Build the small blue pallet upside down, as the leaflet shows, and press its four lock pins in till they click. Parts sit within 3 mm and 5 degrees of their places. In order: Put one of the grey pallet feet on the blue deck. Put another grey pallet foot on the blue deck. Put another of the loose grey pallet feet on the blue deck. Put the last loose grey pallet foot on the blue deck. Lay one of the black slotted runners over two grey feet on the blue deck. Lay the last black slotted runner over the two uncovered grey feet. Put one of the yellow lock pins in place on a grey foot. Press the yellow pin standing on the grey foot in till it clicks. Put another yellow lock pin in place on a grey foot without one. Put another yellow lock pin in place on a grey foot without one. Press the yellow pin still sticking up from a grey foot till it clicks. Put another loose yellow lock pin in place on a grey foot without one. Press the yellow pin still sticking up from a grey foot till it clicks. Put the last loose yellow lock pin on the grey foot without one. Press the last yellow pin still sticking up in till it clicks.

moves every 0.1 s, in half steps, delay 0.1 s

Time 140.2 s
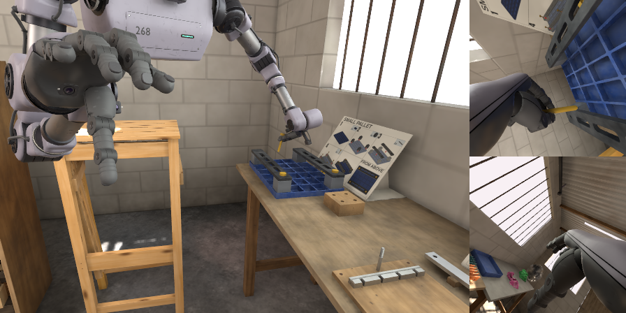C518 R474516307553556436550419471096t515488623i526605624m505606625r484606622l460602603e388545399 L553579557424551541446487417000t514463623i521445625m505450624r488457556l472460551e528491547

L422516593519440510500
L433516580517448510500
L444514561515458510500
L464510538511472507500
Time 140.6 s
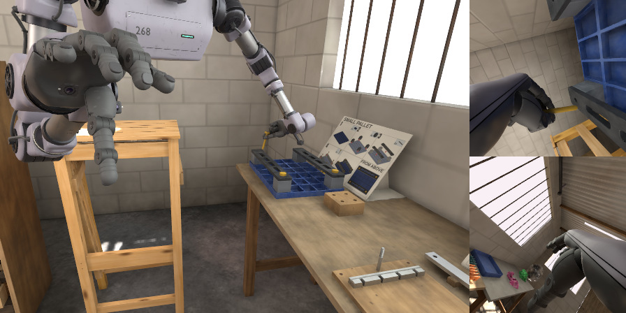C518 R474516307553556436550419471096t515488623i526605624m505606625r484606622l460602603e388545399 L538582574410541512484495401000t514463623i521445625m505450624r488457556l472460551e523496547

L480506520506486503500t504485495i499513495m500503499
L491502511504496502500
hold
hold
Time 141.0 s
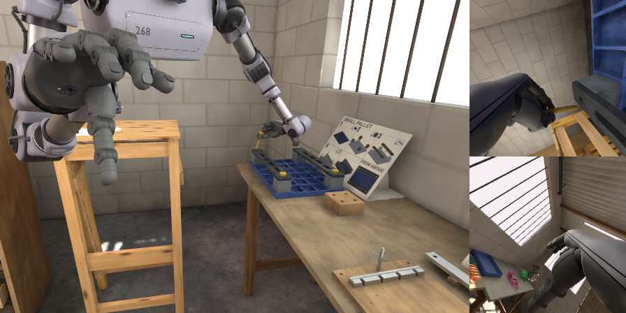C518 R474516307553556436550419471096t515488623i526605624m505606625r484606622l460602603e388545399 L532583578407537502498499400000t515463624i521445626m505450624r488457556l472460551e521503545

hold
L500500500503496492500
L498498500508492483500
L498496502509490477500
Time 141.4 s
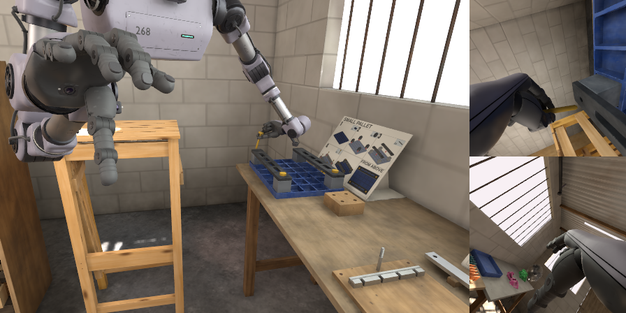C518 R474516307553556436550419471096t515488623i526605624m505606625r484606622l460602603e388545399 L532583578408539501499500400000t515463624i521445626m505450624r488457556l472460551e521502545

L496498502509490475500
L496500500509490477500
L496500498508490481500
L498500500505494487500
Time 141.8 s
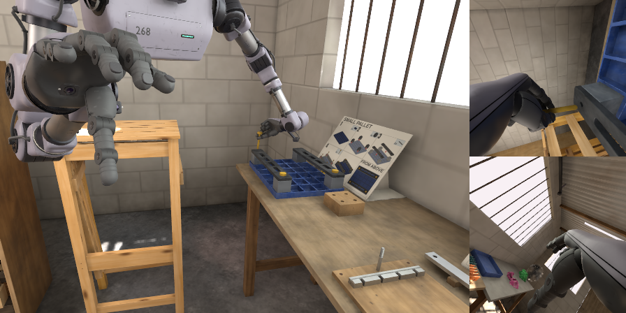C518 R474516307553556436550419471096t515488623i526605624m505606625r484606622l460602603e388545399 L532583579416554499506507400000t515463624i521445626m505450624r488457556l472460551e524492549

hold
L500500500i499514494m500502499
hold
hold
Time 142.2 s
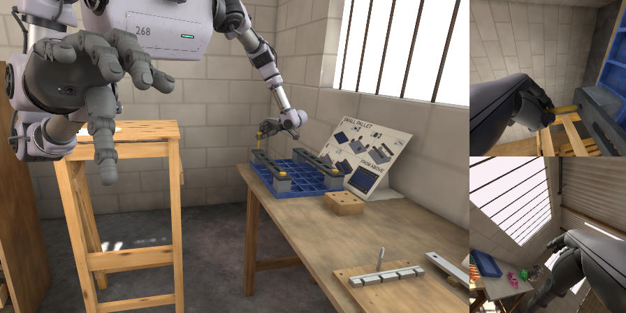C518 R474516307553556436550419471096t515488623i526605624m505606625r484606622l460602603e388545399 L531583579419558498509509401000t515463624i521445626m505450624r488457556l472460551e526488550

hold
L498502500500500498500
L498508500500500496500
L500512500
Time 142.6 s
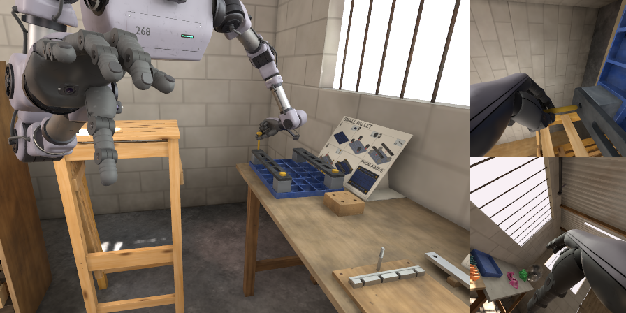C518 R474516307553556436550419471096t515488623i526605624m505606625r484606622l460602603e388545399 L531584579419559498509509401000t515463624i521445626m505450624r488457556l472460551e526488550

L502516500
L500520500
L500528500
L500536500
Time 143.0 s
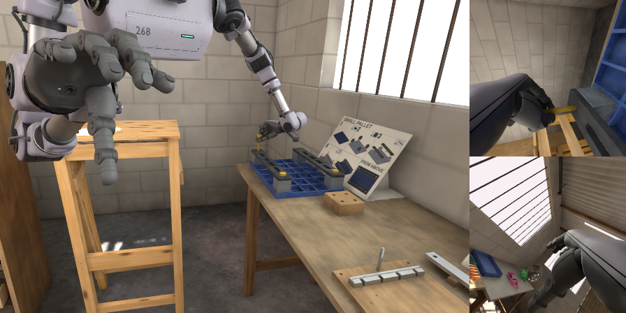C518 R474516307553556436550419471096t515488623i526605624m505606625r484606622l460602603e388545399 L531587579420560498509509401000t515463624i521445626m505450624r488457556l472460551e523492549

L500538500
L500536498
L500522500
Lt504485495i499515494m500501500
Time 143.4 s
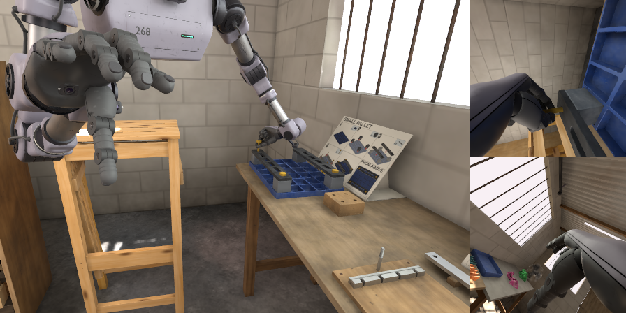C518 R474516307553556436550419471096t515488623i526605624m505606625r484606622l460602603e388545399 L531595579420559497510509401000t515462624i521445626m505451624r488457556l472460551e518505545

hold
L500502498
Lt503489496i499512495
L500500498t501496499i500504499m500501500
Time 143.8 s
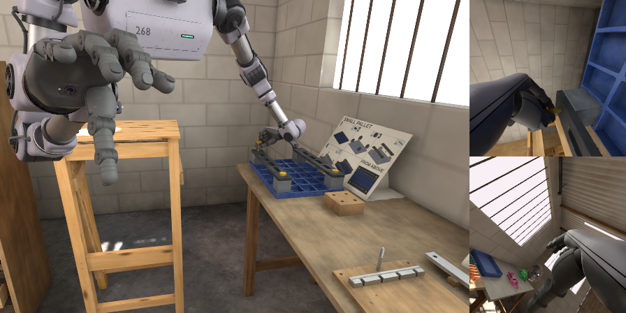C518 R474516307553556436550419471096t515488623i526605624m505606625r484606622l460602603e388545399 L531595579420560498509509401000t515462624i521445626m505450625r488457556l472460551e517506544

Lt500501500i500499500m500499500
L500498500
L500496500t500501500m500499500
Li500499500m500498500
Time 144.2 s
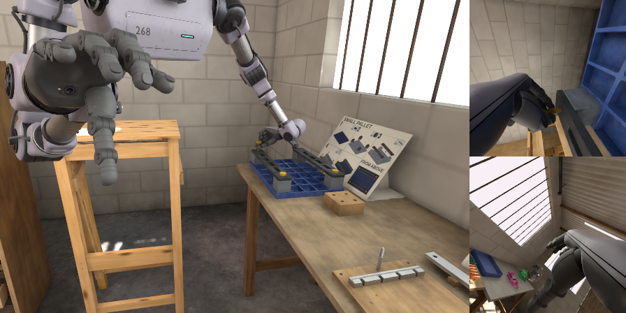C518 R474516307553556436550419471096t515488623i526605624m505606625r484606622l460602603e388545399 L531595579420560498509509401003t515464624i521443626m505449625r488457556l472460551e517506544

L502496500t500503500i500497500m500497500
L512496501t500507500i501491500m500491500r500501503l500501502
L526496501t500510500i501490499m500486500r500502506l500501504
L534496500t500509500m500486500r500503507l500501504
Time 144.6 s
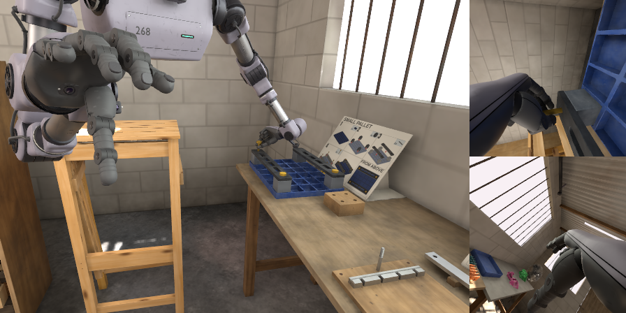C518 R474516307553556436550419471096t515488623i526605624m505606625r484606622l460602603e388545399 L533594579420560498509509401013t515469624i522438626m505443625r488457557l472460552e518505545

L532490500t500505500r500502506l500501505
L520470502t500501500r500501504l500501504
L508452501r500500503l500501503
L493446495l500501502
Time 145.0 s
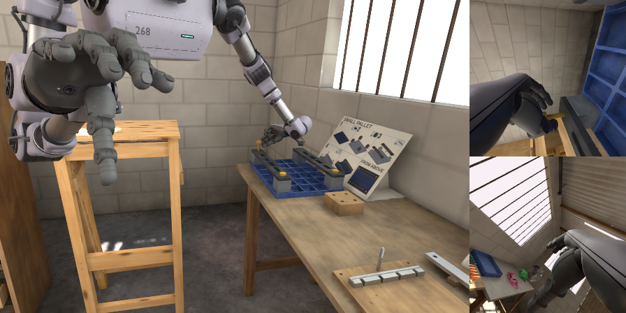C518 R474516307553556436550419471096t515488623i526605624m505606625r484606622l460602603e388545399 L538590579420560498509509401028t515475624i522432625m505432625r489460564l473461558e521505543

L480456482
L469476471
L466496470
L475516479
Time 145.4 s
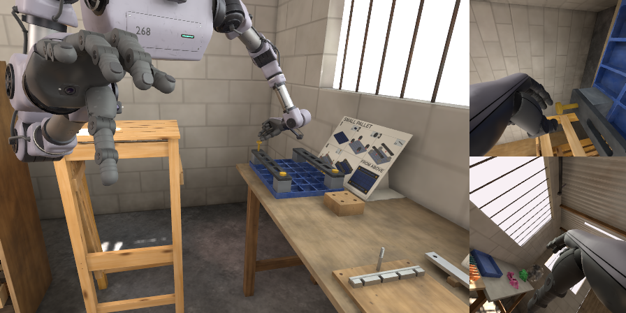C518 R474516307553556436550419471096t515488623i526605624m505606625r484606622l460602603e388545399 L534583575420560498509509401027t515475624i522432625m505432625r489460566l473462559e528487549

L489530491
L498538498
L500542498
L497546494
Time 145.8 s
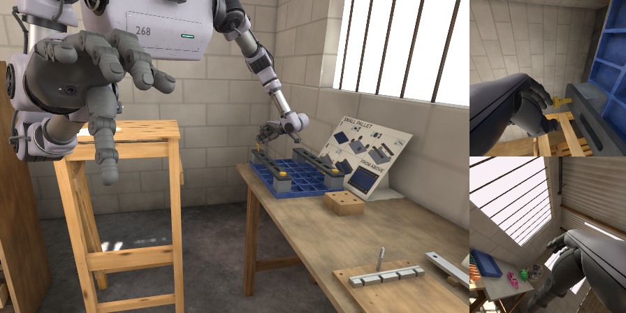C518 R474516308553556436550419471096t515488623i526605624m505606625r484606622l460602603e388545399 L532588574420559498509510401027t515475624i522433625m505432625r489460566l473462559e523493549

L495544494i500499501
L498540496
L498532496
L500522496
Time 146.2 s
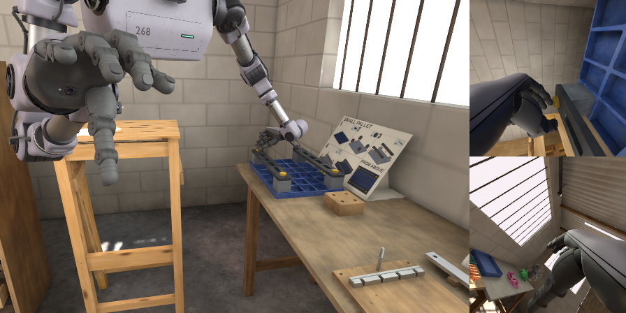C518 R474516308553556436550419471096t515488623i526605624m505606625r484606622l460602603e388545399 L532595574419559498510510401027t515475624i522432625m505432625r489460566l473462559e518506544

L500514496
hold
Li500497501
L499510492t500502501i501494501m500498501
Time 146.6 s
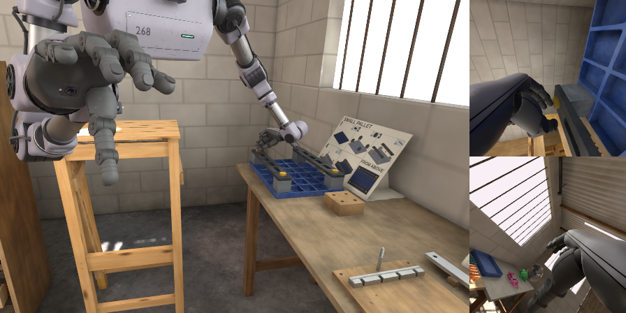C518 R474516308553556436550419471096t515488623i526605624m505606625r484606622l460602603e388545399 L532595574419559499509511401026t515475624i522434625m505432625r489460566l473462559e517508543

L499492490492498499500t500506500i501489500m500495500
L496470482488494501500t500509500i501484500m500491500
L487450459479484510500t500511500i501485500m500489500
L482444434468474520500t500511500m500489500
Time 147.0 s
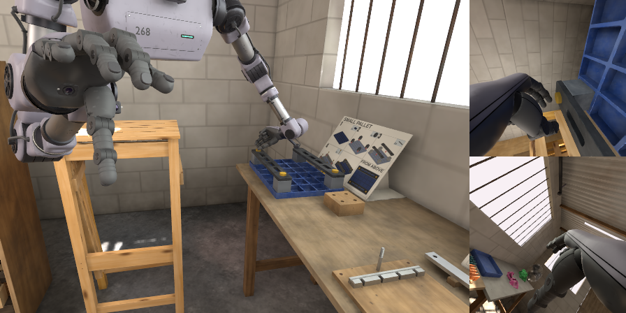C518 R474516307553556436550419471096t515488623i526605624m505606625r484606622l460602603e388545399 L531591571419558494512506401042t515481624i523421625m505425625r489460566l473462559e519502546

L486450411455474525500t500511500i501493500m500489500
L493456402445478526500t500511500i501493500m500489500
L507466401434486522500t500512500i501491500m500489500
L523472403427494514500t501512500i501490500m500489500
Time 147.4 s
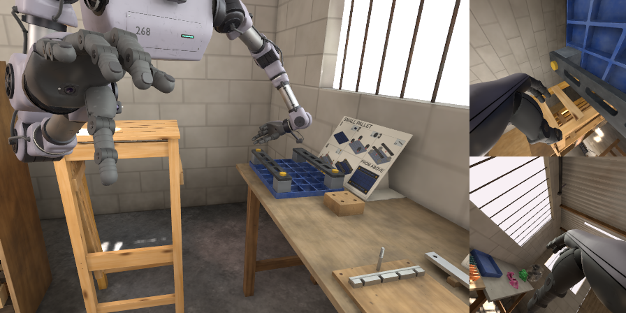C518 R474516307553556436550419471096t515488623i526605624m505606625r484606622l460602603e388545399 L529581552414537464529478407068t514494625i524411626m505411625r489460566l473462559e530488547

L536480407422502507500t501512500i501490500m500489500
L541486415421508499500t500511499i501493500m500488500
L544490423423512493500t500508498i501494499m500491500
L544490427424514488500i501495499
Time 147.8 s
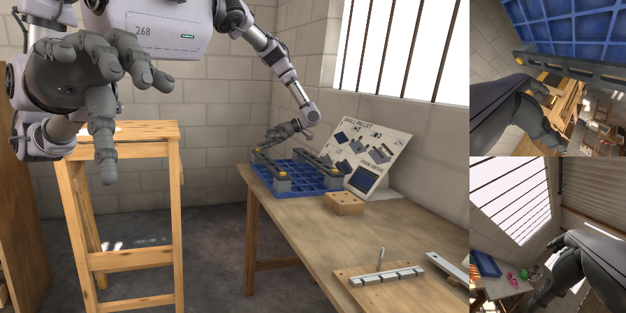C518 R474516307553556436550419471096t515488623i526605624m505606625r484606622l460602603e388545399 L535576533412512454527434430096t515509624i525399626m505397625r489460566l473462559e536485544

L545490433426516486500
L545490435428518482500t500501500
L543492437427520478500
L544490441429522476500
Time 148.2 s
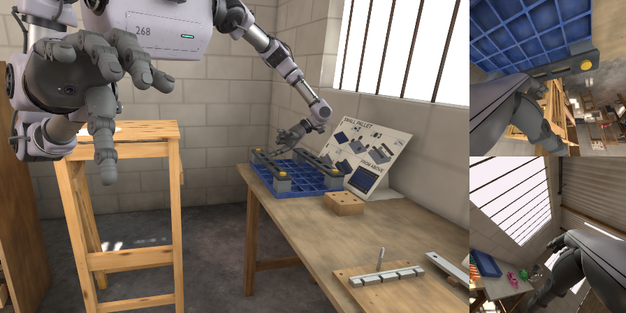C518 R474516307553556436550419471096t515488623i526605624m505606625r484606622l460602603e388545399 L545574520407500463512405471096t515512623i526394624m505394625r489460566l473462559e539487542

L540492443433522473500
L540492443434524471500
L538492443436524469500
L538492443436524467500
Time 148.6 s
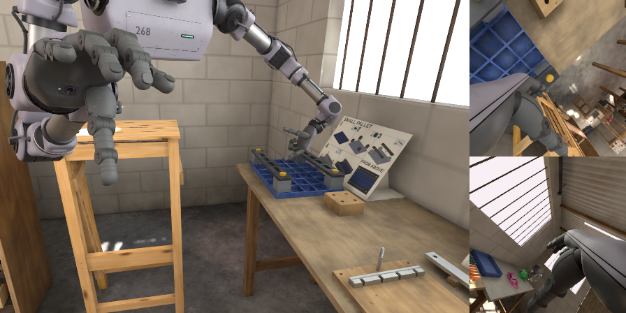C518 R474516307553556436550419471096t515488623i526605624m505606625r484606622l460602603e388545399 L553572509402505479491402518096t515512623i526394624m505394625r489460566l473462559e541489540

L538492445438526465500
L536492446439526463500
L536492444439526461500
L534492444441526458500
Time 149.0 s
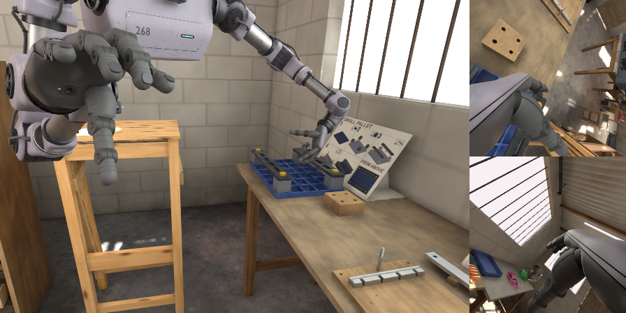C518 R474516307553556436550419471096t515488623i526605624m505606625r484606622l460602603e388545399 L561571498403524491476424561096t515512623i526394624m505394625r489460566l473462559e543490538

L534492442441526456500
L534490442442524454500
L533492440446522454500
L533492440446522452500
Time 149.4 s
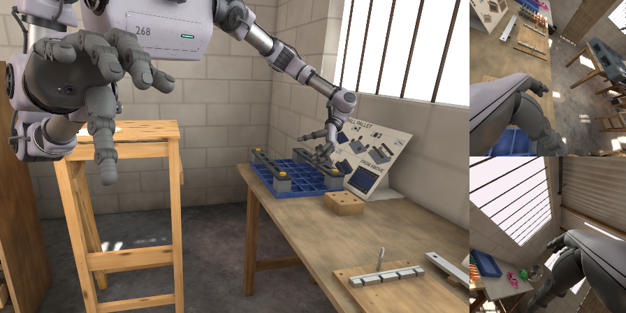C518 R474516307553556436550419471096t515488623i526605624m505606625r484606622l460602603e388545399 L568570486414550493472465589096t515512623i526394624m505394625r489460566l473462559e544491536

L531492438448522450500
L529490438450520447500
L527490437451520445500
L525494439453518443500
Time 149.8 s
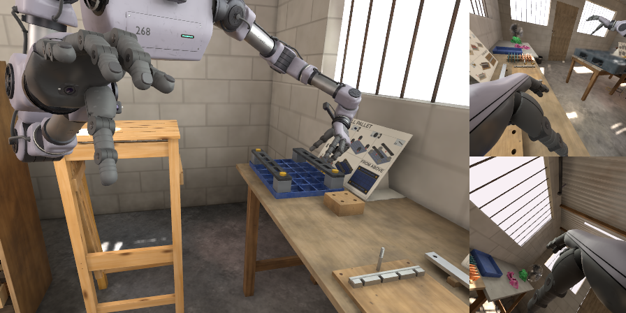C518 R474516307553556436550419471096t515488623i526605624m505606625r484606622l460602603e388545399 L576569472435574482482508598096t515512623i526394624m505394625r489460566l473462559e545492534

L525498437455516439500
L524508443459512438500
L520530460469510439500
L518550478477506440500
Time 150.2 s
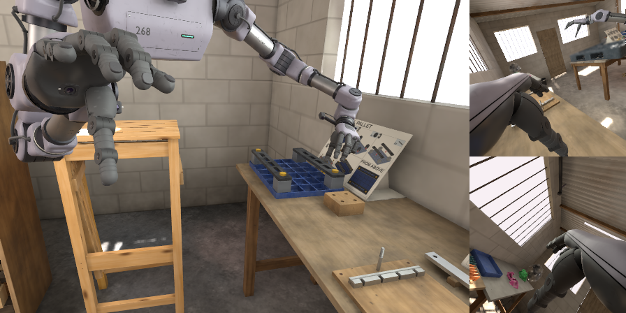C518 R474516307553556436550419471096t515488623i526605624m505606625r484606622l460602603e388545399 L582570459468587463504540591096t515512623i526394624m505394625r489460566l473462559e545494534

L512556501489504459500
L508548515500502478500
L504528514503500492500
hold
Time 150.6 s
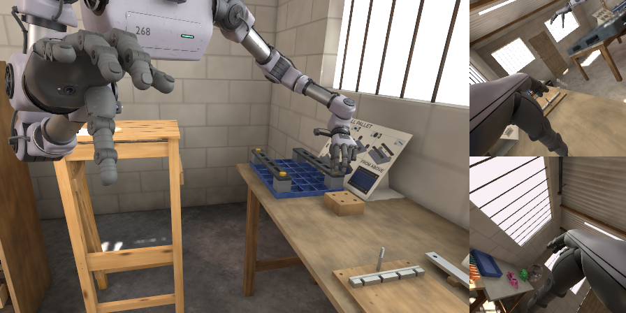C518 R474516307553556436550419471096t515488623i526605624m505606625r484606622l460602603e388545399 L585581459490590458517543588096t515512623i526394624m505394625r489460566l473462559e540502533

L500500502502500500500
hold
B500501501
B503507508
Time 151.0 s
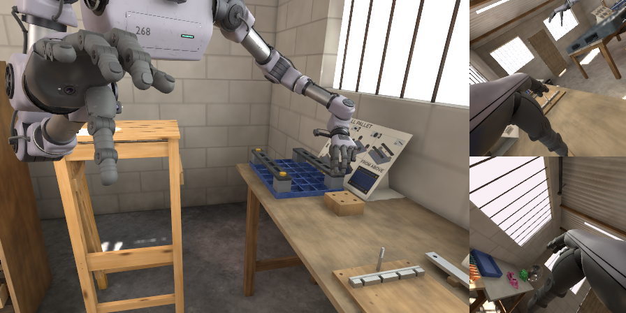C518 R474516307553556436550419471096t515488623i526605624m505606625r484606622l460602603e388545399 L585581460491591459517542589096t515512623i526394624m505394625r489460566l473462559e540502533

B507518520
B511532535
B514544549
B517552559
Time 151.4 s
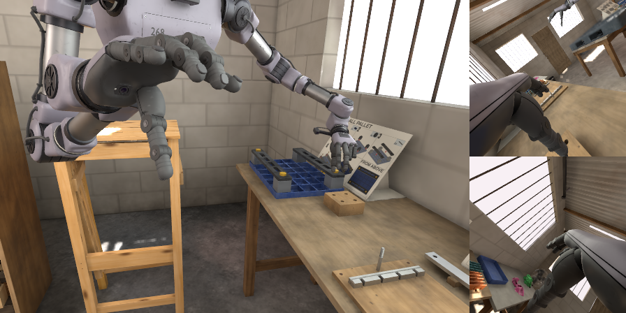C518 R492516314557556440552419474096t515488623i526605624m505606625r484606622l460602603e397545399 L592581473493591458511542590096t515512623i526394624m505394625r489460566l473462559e542502541

B519559567
B520563570
B520563570
B519559566
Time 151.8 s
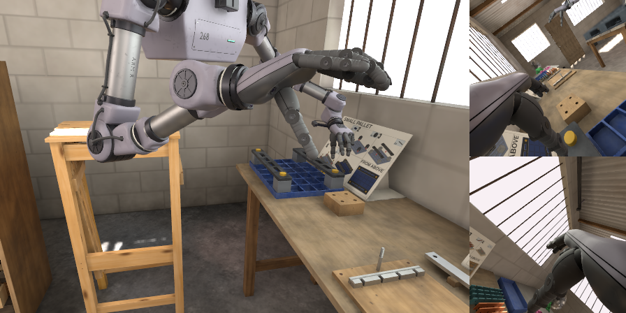C518 R538516337568556452556419485096t515488623i526605624m505606625r484606622l460602603e428545403 L607581513502591458494542590096t515512623i526394624m505394625r489460566l473462559e544502568

B516551557
B513541546
B510529533
B506516519
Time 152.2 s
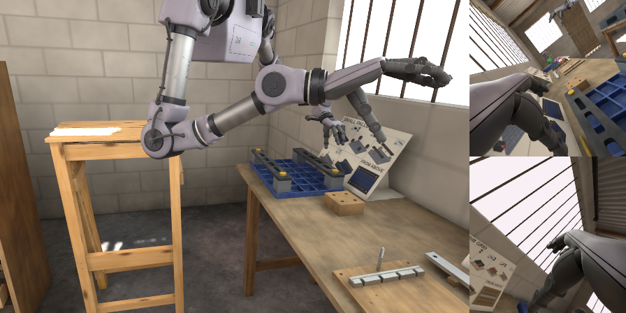C518 R573516364574556463558419493096t515488623i526605624m505606625r484606622l460602603e456545412 L613581548508591458480542588096t515512623i526394624m505394625r489460566l473462559e542502595

hold
hold
hold
hold
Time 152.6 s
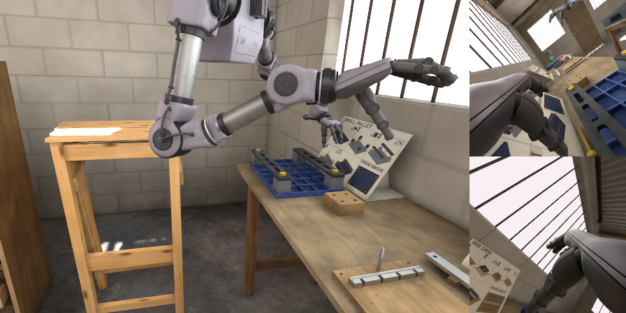C518 R576516367575556465558419495096t515488623i526605624m505606625r484606622l460602603e461545414 L613581552509591458478542588096t515512623i526394624m505394625r489460566l473462559e541502599

hold
hold
L500506498
L500514498
L500520498
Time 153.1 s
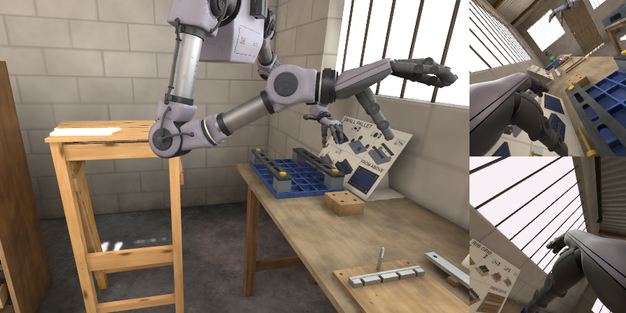C518 R576516367575556465558419495096t515488623i526605624m505606625r484606622l460602603e460545414 L613582552509591459478542588096t515512623i526394624m505394625r489460566l473462559e541502599

L500520498
L500516498
L500510498
hold
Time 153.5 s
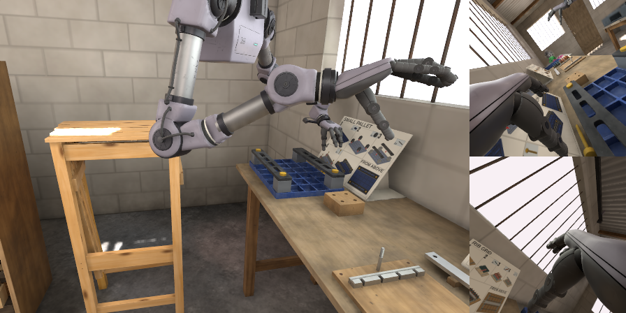C518 R576516367575556465558419495096t515488623i526605624m505606625r484606622l460602603e460545414 L613585552509591458478542588096t515512623i526394624m505394625r489460566l473462559e541506597

hold
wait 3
L500502498
hold
hold
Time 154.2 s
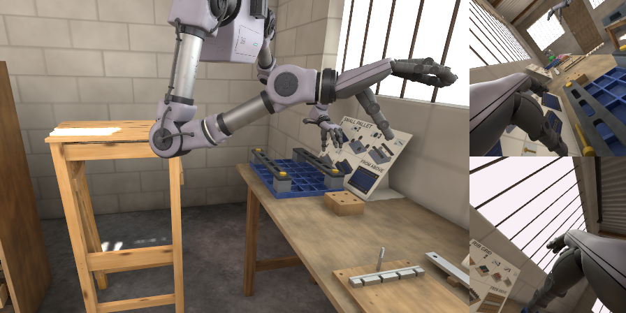C518 R576516367575556465558419495096t515488623i526605624m505606625r484606622l460602603e460545414 L613586552509591459478542588096t515512623i526394624m505394625r489460566l473462559e541507596

hold
L496526498
L494554497
L489572495
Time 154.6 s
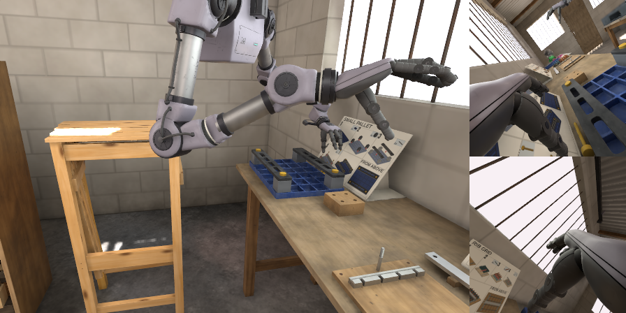C518 R576516367575556465558419495096t515488623i526605624m505606625r484606622l460602603e460545414 L613590552509591459478542588096t515512623i526394624m505394625r489460566l473462559e541509595

L491572495500500498500
L494568497
L495560494
L497550492
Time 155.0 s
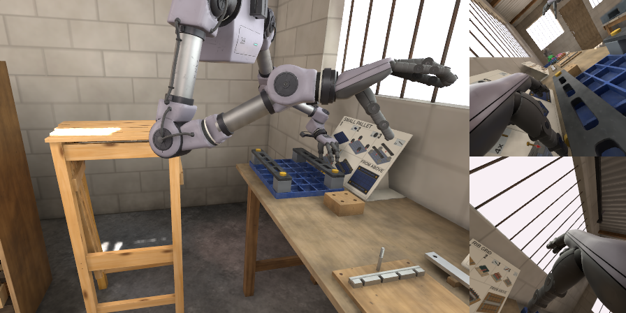C518 R576516367575556465558419495096t515488623i526605624m505606625r484606622l460602603e460545414 L611604550509590458479543588096t515512623i526394624m505394625r489460566l473462559e542520585

L497540490
L500526486
L504516479
L507506475
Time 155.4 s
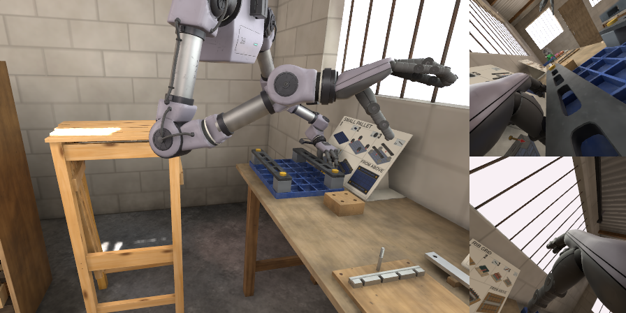C518 R576516367575556465558419495096t515488623i526605624m505606625r484606622l460602603e460545414 L611611548509590458479543588096t515512623i526394624m505394625r489460566l473462559e545526578

L507502473
L508500465
L509500455
L512500446
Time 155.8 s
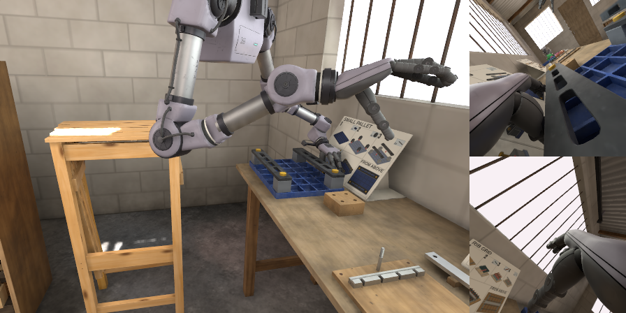C518 R576516367575556465558419495096t515488623i526605624m505606625r484606622l460602603e460545414 L612612541509590458479543588096t515512623i526394624m505394625r489460566l473462559e544528575

L512500446
L512500444
L512500444
L514500442
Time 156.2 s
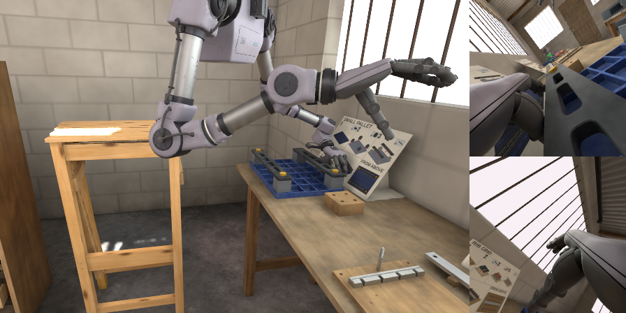C518 R576516367575556465558419495096t515488623i526605624m505606625r484606622l460602603e460545414 L615612530509590458478543588096t515512623i526394624m505394625r489460566l473462559e543531571

L514498444
L512498446
L512500444
L512500444
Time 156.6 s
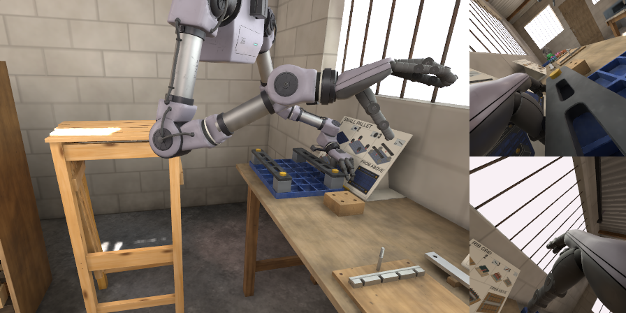C518 R576516367575556465558419495096t515488623i526605624m505606625r484606622l460602603e460545414 L617612519509590458479543588096t515512623i526394624m505394625r489460566l473462559e543534565

L514500444
L514500444
L512500446
L512498444
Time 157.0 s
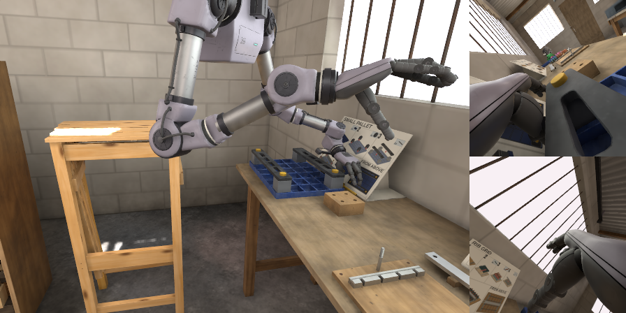C518 R576516367575556465558419495096t515488623i526605624m505606625r484606622l460602603e460545414 L620612507509590458478543588096t515512623i526394624m505394625r489460566l473462559e544538558

L510498451
L507500469
hold
hold
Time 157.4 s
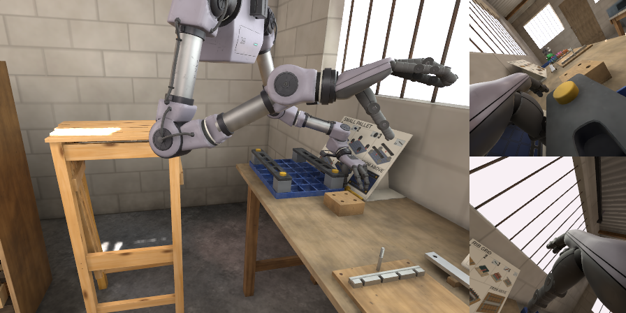C518 R576516367575556465558419495096t515488623i526605624m505606625r484606622l460602603e460545414 L622612499509590458478543588096t515512623i526394624m505394625r489460566l473462559e545540551

hold
L503500488
L507500473
L512500462
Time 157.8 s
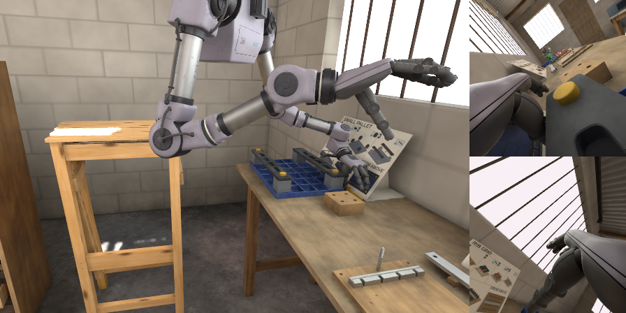C518 R576516367575556465558419495096t515488623i526605624m505606625r484606622l460602603e460545414 L622612497509590458479543588096t515512623i526394624m505394625r489460566l473462559e545540550

L514500462
L514500460
L513500458
L513500454
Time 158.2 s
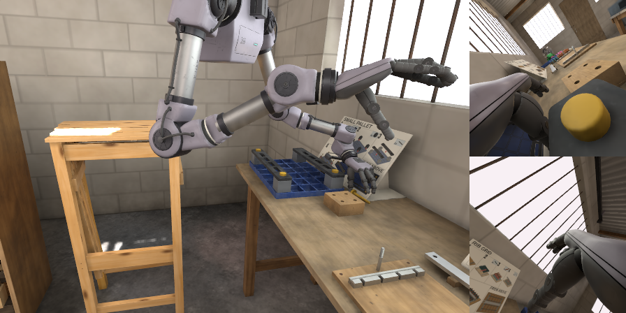C518 R576516367575556465558419495096t515488623i526605624m505606625r484606622l460602603e460545414 L625612489509590458479543588096t515512623i526394624m505394625r489460566l473462559e548541544

L513500454
L513500454
L515500456
L515500456
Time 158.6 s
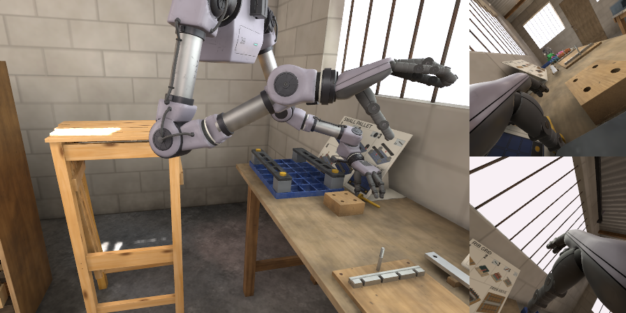C518 R576516367575556465558419495096t515488623i526605624m505606625r484606622l460602603e460545414 L628612480509590458478543588096t515512623i526394624m505394625r489460566l473462559e551541536

L515498454
L513498456
L513500456
L513500458
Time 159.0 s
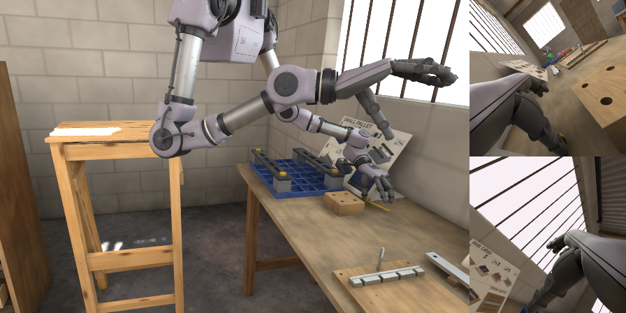C518 R576516367575556465558419495096t515488623i526605624m505606625r484606622l460602603e460545414 L631612471509590458479543588096t515512623i526394624m505394625r489460566l473462559e554540528

L513498458
L507500475
hold
L500500500
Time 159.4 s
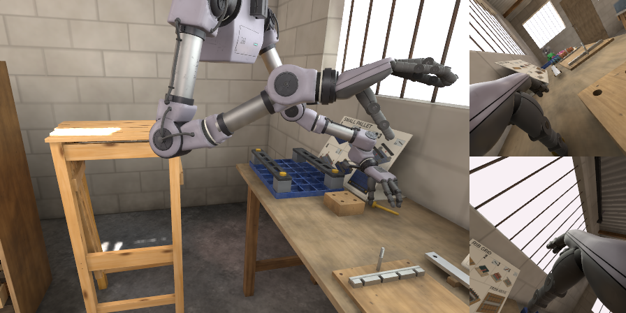C518 R576516367575556465558419495096t515488623i526605624m505606625r484606622l460602603e460545414 L633612464509590458479543588096t515512623i526394624m505394625r489460566l473462559e558538522

hold
hold
hold
L495478509t500497501i500503501m500503500
L490456517500498502500t500493501i499506501m500507500
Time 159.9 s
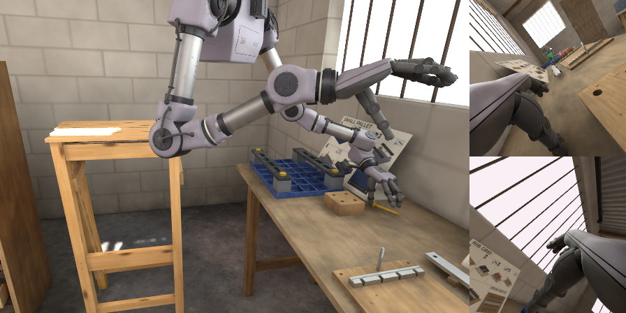C518 R576516367575556465558419495096t515488623i526605624m505606625r484606622l460602603e460545414 L633612464509590458479543588096t515512623i526394624m505394625r489460566l473462559e558538522

L487446526508490513500t500490501i499509501m500510500
L489450525513482527500t500489501i499510500m500511500
L488462534521474540500t500490500i499510500m500511500
L485476546526468547500t500489500i499511500m500511500
